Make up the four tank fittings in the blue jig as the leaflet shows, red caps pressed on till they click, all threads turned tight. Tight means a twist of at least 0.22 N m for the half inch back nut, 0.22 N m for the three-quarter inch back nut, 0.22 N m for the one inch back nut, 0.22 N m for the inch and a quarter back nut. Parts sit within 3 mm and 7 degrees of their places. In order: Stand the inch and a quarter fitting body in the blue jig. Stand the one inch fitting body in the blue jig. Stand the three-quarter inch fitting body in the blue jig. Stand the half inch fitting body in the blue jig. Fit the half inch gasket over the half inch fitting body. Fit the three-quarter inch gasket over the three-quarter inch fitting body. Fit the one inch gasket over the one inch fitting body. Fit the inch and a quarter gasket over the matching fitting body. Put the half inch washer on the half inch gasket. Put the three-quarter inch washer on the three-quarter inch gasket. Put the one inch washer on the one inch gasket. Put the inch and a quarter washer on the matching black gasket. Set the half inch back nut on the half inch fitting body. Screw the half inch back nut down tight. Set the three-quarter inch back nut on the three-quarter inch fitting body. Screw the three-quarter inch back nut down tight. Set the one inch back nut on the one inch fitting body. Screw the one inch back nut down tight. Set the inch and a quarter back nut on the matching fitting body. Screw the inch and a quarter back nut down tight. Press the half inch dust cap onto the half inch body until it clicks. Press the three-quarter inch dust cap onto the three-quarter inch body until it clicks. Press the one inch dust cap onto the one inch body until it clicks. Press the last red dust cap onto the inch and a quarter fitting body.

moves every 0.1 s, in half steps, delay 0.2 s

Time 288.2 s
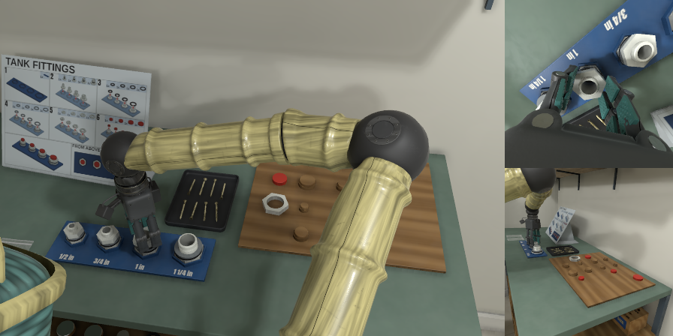C542 R440699417500600500464501593049e549608379

R499500503501608502500e482458485
R498500501503608501500e480458486
R498500501502606499500
R499500503502608499500e470452481
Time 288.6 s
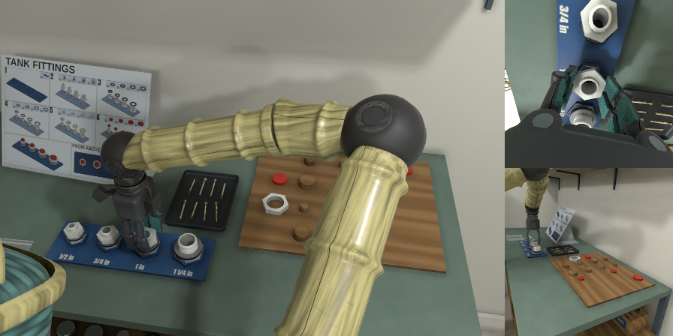C542 R440699417500600499542501591049e545599376

R499500503502610499500
R500500500500610500500e462448477
R500502500502612499500e458446476
R500502500502612499500
